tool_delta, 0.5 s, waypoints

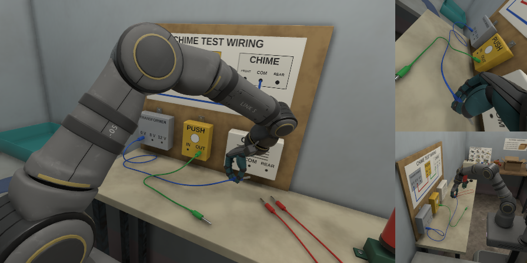R 133 305 495, 5 99 -10, -55 11 83, 9, tips 13 30 103, 17 51 104, 4 51 105. Base. Camera 1243, 3 33 94, 100 -9 0

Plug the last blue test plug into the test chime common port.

R493487496507494451491t500505499i500497499m500498499 B500500500
